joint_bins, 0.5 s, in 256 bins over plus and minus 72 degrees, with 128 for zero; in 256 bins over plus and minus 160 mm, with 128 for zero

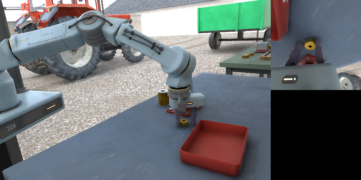R joints 148 -75 132 60 31 76 -153, 713 151 15, 0 -1 -100, -88 -48 1, 40. Torso joints 584. Base. Camera 850 -453 324, -41 86 -30, 91 40 -9

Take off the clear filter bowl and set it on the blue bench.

125 134 126 132 124 129 124 142 128 128 128 128
